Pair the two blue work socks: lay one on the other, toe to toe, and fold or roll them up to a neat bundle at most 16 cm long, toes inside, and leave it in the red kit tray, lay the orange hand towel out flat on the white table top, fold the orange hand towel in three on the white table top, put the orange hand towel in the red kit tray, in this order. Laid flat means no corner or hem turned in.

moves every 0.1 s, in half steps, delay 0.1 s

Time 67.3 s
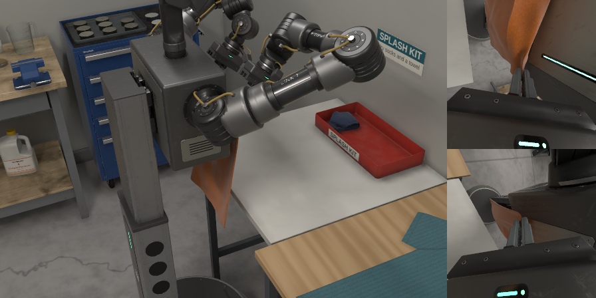C534 R503689579441576474430435470004e574630533 L478697635440576474430435470004e503638720

R498518499 L499518497
hold
hold
L500500500
R500500500499500502500 L500500500499500502500
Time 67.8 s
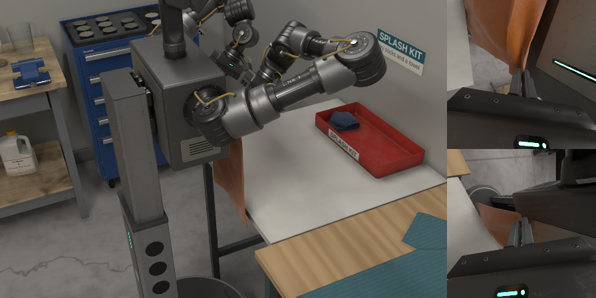C534 R503694579440576474430435470004e575632534 L478702635440576474430435470004e505641719

hold
hold
hold
L500500500
R506502502500500500500 L506502502500500500500
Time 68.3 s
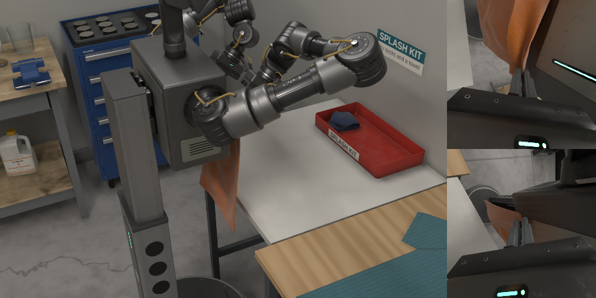C534 R503694579440576474431434470004e575633534 L478702635440576474431435470004e505641719

R517508507502500494500 L517508507502500494500
R534518516505500487500 L532518513505500489500
R557530525508500480500 L551530523508500480500
R576538535511500472500 L569538532511500472500
R588542538513500468500e485472520 L581542535515500469500e502472484
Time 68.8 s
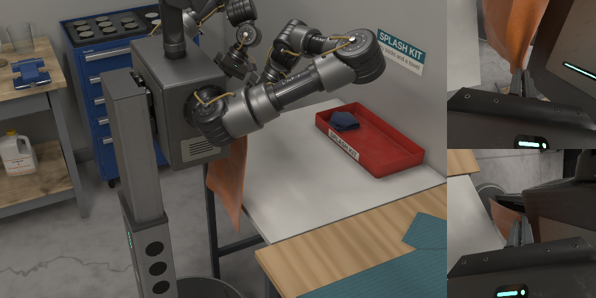C534 R508697581444580476427439468004e575631536 L483705637444579476427439468004e505640718

R594548540516500466500e487476521 L584546536516500466500
R590552539516500466500 L583548536516500466500
R588558538514500467500 L581554535514500467500
R586566537512500470500 L579562534512500470500
R584574536511500472500 L577568533511500472500
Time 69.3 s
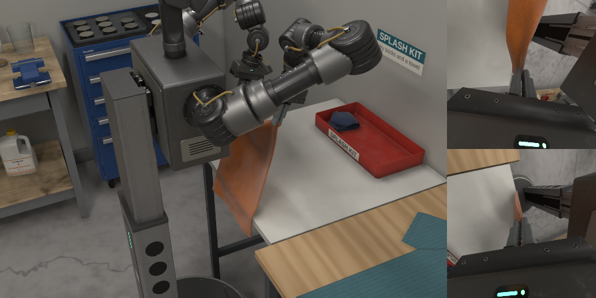C534 R533711592470594487413467462004e573628542 L505718647470594487413467462004e507637715

R583578536511500474500 L575572533511500474500
R581580535511500474500 L572574531511500474500
R579578534512500475500e514542525 L570574530511500474500e520528487
R576578535512500475500e514544525 L570572530512500475500e519516480
R576578535512500475500e514550523 L572572531511500474500e520524482
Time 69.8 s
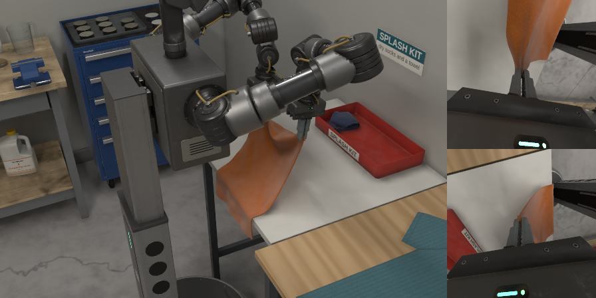C534 R554730601490599496409489460004e577639549 L524736655490599496409490461004e512646712

R579578534512500477500e513552522 L572568529510500476500
R579576534511500479500e511554520 L572564529510500476500
R576572535508500480500 L572558531509498478500
R574570535508502480500 L572550531509498478500e509550504
R573568534509502482500 L572544531509500478500
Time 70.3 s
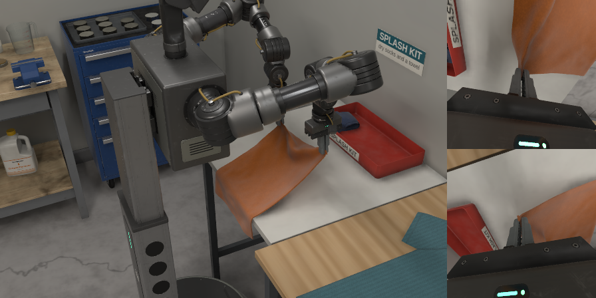C534 R574750609509600504409510460004e581652555 L543754663510599505409511460004e517655710

R573566532509500482500 L572544531509500478500
R575566533509500482500 L572544529509500478500
R575568533509500484500 L572542529506500479500
R572566531507500483500 L570544529506500479500
R565562531506500485500e497550524 L562546527508500480500
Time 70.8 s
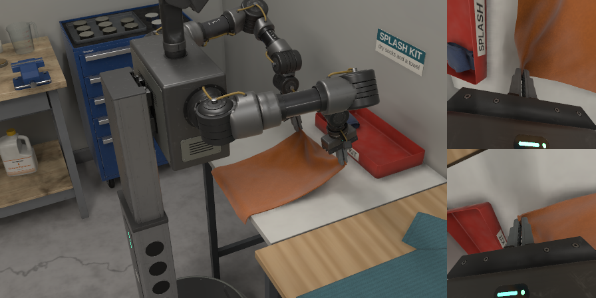C534 R593768618523597510411525461004e582667560 L561765671527596512412529462004e519667709

R554554526507500488500 L550546520508500481500
R540546518506500491500 L532548513506500485500
R525538512 L517548505505500489500
R518532509 L508550501502500490500
R512526507 L504544502502500490500
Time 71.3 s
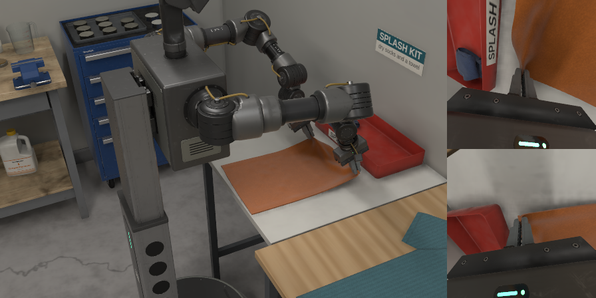C534 R605780623530594513414533462004e580679565 L572776676538591517417542464004e520678707

R509520504 L501534503
R506510502 L500520500502500496500
R502504501
R498502499501500498500 L499502497501500498500
hold
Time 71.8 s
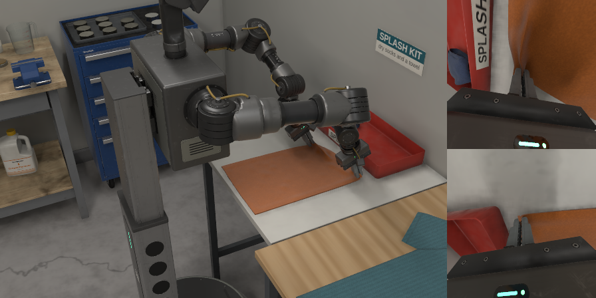C534 R607786624531594514414533462004e579682566 L572785676542589518419546465004e520684707

R500500500 L500500500
hold
hold
R500498500500500500534 L500500500501500498534
hold
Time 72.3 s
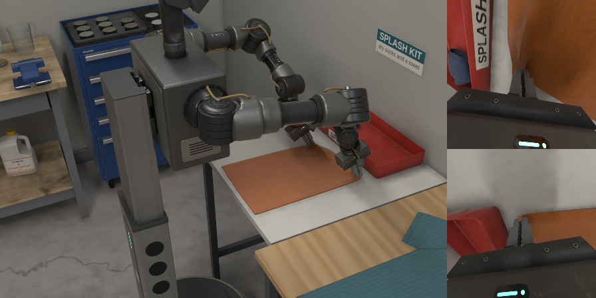C534 R607786624531594514414534462004e579683566 L572785676543588519419547465004e520684707

L500500500500500500500
hold
hold
hold
hold
